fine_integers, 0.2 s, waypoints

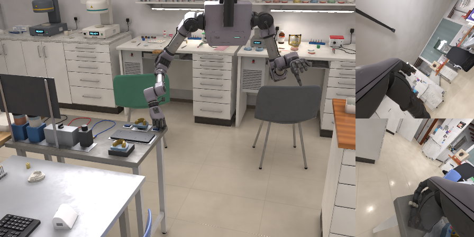R 356 -409 -6, 0 0 -100, 88 48 0, 9, tips 15 29 109, 22 63 109, 5 43 74, -11 40 66, -27 37 59. L 559 337 376, 80 19 -57, -60 25 -76, 96, tips 15 12 123, 26 -105 124, 5 -106 125, -16 -106 122, -40 -102 103. Base. Camera 2380 -146 958, -91 -7 -40, -6 100 -3
35626,-40947,-584,-16064,-26951,-15,913,1530,2923,10863,2237,6336,10949,500,4337,7381,-1129,3993,6593,-2701,3742,5943,55869,33744,37633,-14474,16979,-5304,9600,1502,1199,12308,2592,-10545,12443,500,-10622,12529,-1612,-10634,12168,-3973,-10204,10317,0,0,0

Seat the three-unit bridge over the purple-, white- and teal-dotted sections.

35583,-40947,-763,-16063,-26952,3,785,1539,3091,10838,2233,6185,10937,500,4338,7392,-1145,3973,6514,-2729,3738,5892,55871,33753,37637,-14472,16982,-5307,9600,1500,1195,12310,2592,-10540,12445,500,-10616,12531,-1612,-10633,12168,-3972,-10201,10319,15,-16,-1
